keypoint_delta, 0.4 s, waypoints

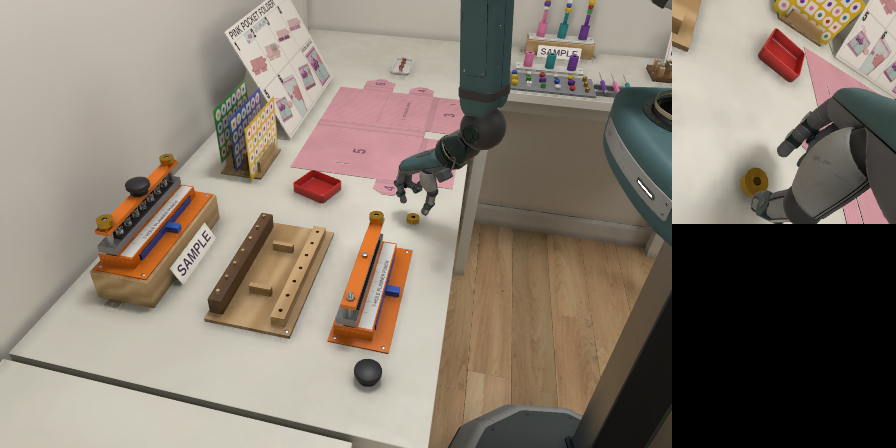R 159 639 911, 0 100 0, -69 0 72, 25, tips 15 19 124, 15 75 125, 7 44 75. Base. Camera 1486, 0 60 80, 100 0 0

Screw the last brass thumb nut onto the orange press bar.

R501531499t501500500i500500500m500499500 B500500500
